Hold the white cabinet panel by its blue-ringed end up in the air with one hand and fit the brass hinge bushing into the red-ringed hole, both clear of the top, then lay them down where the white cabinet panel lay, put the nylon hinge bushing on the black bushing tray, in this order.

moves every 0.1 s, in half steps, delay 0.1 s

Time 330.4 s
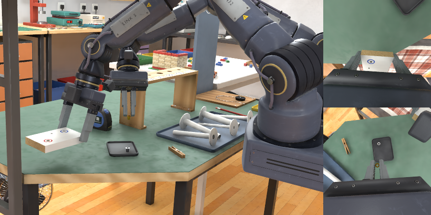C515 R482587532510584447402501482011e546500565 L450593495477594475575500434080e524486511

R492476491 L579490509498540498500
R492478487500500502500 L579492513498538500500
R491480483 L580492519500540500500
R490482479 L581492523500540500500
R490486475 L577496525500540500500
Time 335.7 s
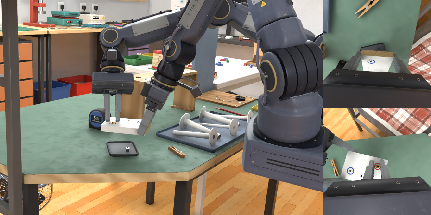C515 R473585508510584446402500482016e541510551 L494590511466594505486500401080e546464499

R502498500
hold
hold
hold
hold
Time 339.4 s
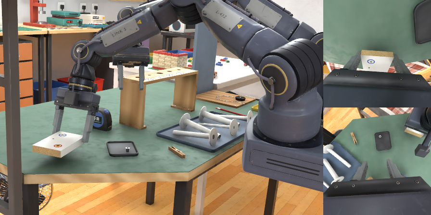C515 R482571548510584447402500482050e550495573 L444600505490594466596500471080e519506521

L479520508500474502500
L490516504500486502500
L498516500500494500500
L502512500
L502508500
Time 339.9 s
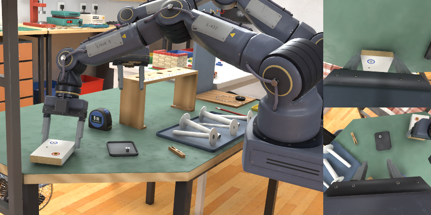C515 R482571548510584447402500482050e550495573 L439605507496594465600501490080e512517518

hold
hold
L502498500
hold
L502498500500500500517
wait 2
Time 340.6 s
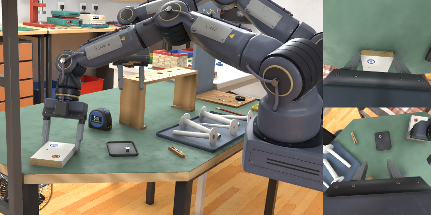C515 R482571548510584447402500482050e550495573 L439607507496594465600500490080e512518518

hold
hold
hold
L502476500
L502456500
L500452500511496504500
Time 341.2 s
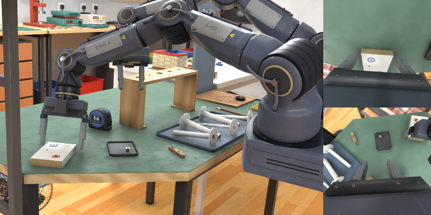C515 R482571548510584447402500482050e550495573 L439604507496594465600500490097e512517518

L502466500523492506460
L500482500532488509460
L500492500536488508460
L500500498536488508500
L498500500536488508460
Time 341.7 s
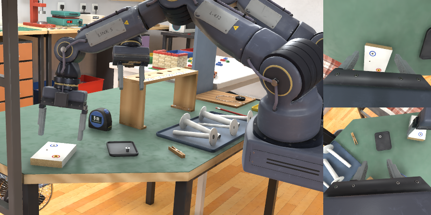C515 R482571548510584446402500482050e550495573 L438599507493599486600507499087e512505513

L500500500536486508460
L498498500536486508460
L498498500536488508464
L498496500536488510500
L500496500536488510500
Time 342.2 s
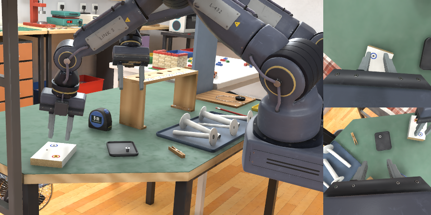C515 R482571548510584447402500482050e550495573 L437599507486598517598512514026e509495500

L500496500536488508500
L498496498536488508500
L498494498536488508500
L498494498536488508500
L498494498536488508500e483506424
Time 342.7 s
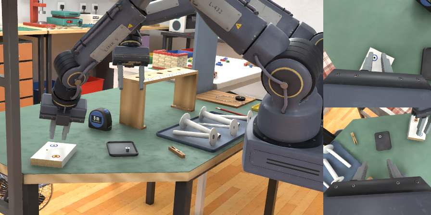C515 R482571548510584447402500482050e550495573 L437598507475587544595513528021e505489481

L498494498536488508500
L498492498536488510500
L498490498534488510500
L499492496536488508500
L500492498536488508500
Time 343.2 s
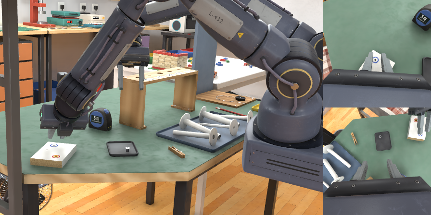C515 R482571548510584447402500482050e550495573 L435597507463567564590509542021e501492461

L499492496534488508500
L497492496534488508500
L497496496532490509500
L500512498521492506500
L502526500511496504500
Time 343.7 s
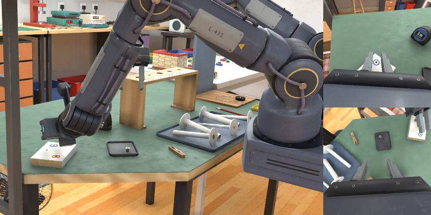C515 R482571548510584447402500482050e550495573 L434596505452543576585501553021e498500448

L502520500504498501500
hold
hold
hold
L501504504
L501510506500502500500
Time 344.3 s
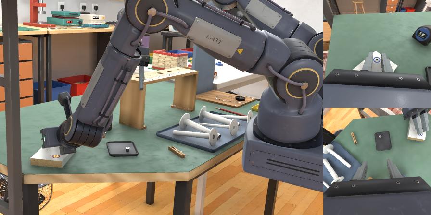C515 R482571548510584447402500482050e550495573 L434600505451541577584500554021e496506446

L501510506
L500504502
L502502502
hold
hold
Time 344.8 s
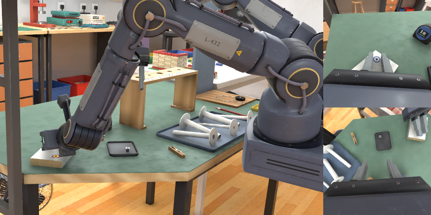C515 R482571548510584447402500482050e550495573 L434601506451541577585500553021e495507446

hold
L504498499
L504496499
hold
L502496500
L502500500
L502502500
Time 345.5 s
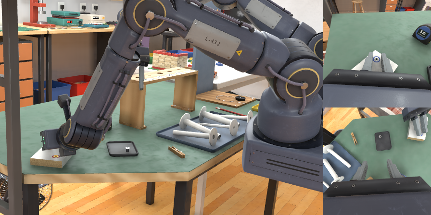C515 R482571548510584447402500482050e550495573 L434601506451541577585500553021e495507446

hold
hold
L502500500500500500489
hold
hold
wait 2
